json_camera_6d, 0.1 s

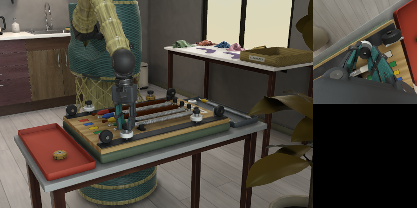R -111 72 1244, 1 96 29, -97 -7 25, 28. Base. Camera 556, -1 -96 -29
{"arm": {"position": [-0.111, 0.072, 1.244], "rotation": [-0.257, 0.287, -0.923, -0.966, -0.066, 0.249], "gripper": 0.028}, "base": [0.000, 0.000, 0.000]}

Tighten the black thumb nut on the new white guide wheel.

{"arm": {"position": [-0.112, 0.072, 1.243], "rotation": [-0.661, 0.218, -0.718, -0.750, -0.200, 0.630], "gripper": 0.000}, "base": [0.000, 0.000, 0.000]}
